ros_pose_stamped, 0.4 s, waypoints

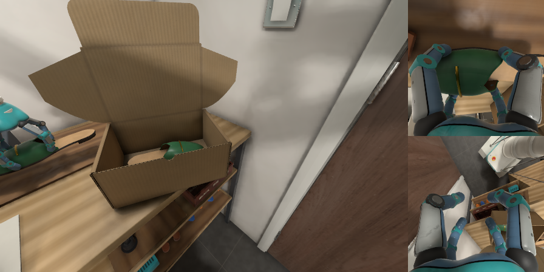R 349 -156 1124, 0 0 -100, 0 100 0, 52, tips 0 -33 123, 33 0 123, 0 33 123, -33 0 123. L 250 572 888, 9 -8 -99, 89 45 4, 94, tips 0 52 123, 57 0 123, 0 -55 123, -42 0 123. Base. Head 24 36. Camera 157 36 1153, 74 33 -59, 41 -91 0
right_pose: {position: {x: 0.3489, y: -0.1555, z: 1.1244}, orientation: {x: -0.001, y: -1.000, z: 0.000, w: 0.001}}
right_gripper: {position: 0.0521}
right_thumb: {thumb_x: 0.0000, thumb_y: -0.0327, thumb_z: 0.1231}
right_index: {index_x: 0.0327, index_y: 0.0000, index_z: 0.1228}
right_middle: {middle_x: 0.0000, middle_y: 0.0327, middle_z: 0.1228}
right_ring: {ring_x: -0.0327, ring_y: 0.0000, ring_z: 0.1228}
left_pose: {position: {x: 0.2501, y: 0.5721, z: 0.8881}, orientation: {x: 0.524, y: 0.850, z: -0.013, w: 0.059}}
left_gripper: {position: 0.0941}
left_thumb: {thumb_x: 0.0000, thumb_y: 0.0525, thumb_z: 0.1231}
left_index: {index_x: 0.0565, index_y: 0.0000, index_z: 0.1232}
left_middle: {middle_x: 0.0000, middle_y: -0.0551, middle_z: 0.1235}
left_ring: {ring_x: -0.0421, ring_y: 0.0000, ring_z: 0.1230}
base: {forward: 0.0000, left: 0.0000, turn_left: 0.000}
head: {pan: 0.418, tilt: 0.628}

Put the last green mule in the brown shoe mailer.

right_pose: {position: {x: 0.3481, y: -0.1557, z: 1.1247}, orientation: {x: -0.001, y: -1.000, z: 0.000, w: 0.001}}
right_thumb: {thumb_x: 0.0000, thumb_y: -0.0328, thumb_z: 0.1231}
right_index: {index_x: 0.0330, index_y: 0.0000, index_z: 0.1229}
right_middle: {middle_x: 0.0000, middle_y: 0.0330, middle_z: 0.1229}
right_ring: {ring_x: -0.0330, ring_y: 0.0000, ring_z: 0.1229}
left_pose: {position: {x: 0.1884, y: 0.5268, z: 0.9312}, orientation: {x: 0.570, y: 0.813, z: -0.075, w: 0.087}}
left_gripper: {position: 0.0792}
left_thumb: {thumb_x: 0.0000, thumb_y: 0.0386, thumb_z: 0.1223}
left_index: {index_x: 0.0339, index_y: 0.0000, index_z: 0.1221}
left_middle: {middle_x: 0.0000, middle_y: -0.0326, middle_z: 0.1222}
left_ring: {ring_x: -0.0216, ring_y: 0.0000, ring_z: 0.1183}
base: {forward: 0.0001, left: 0.0000, turn_left: -0.001}
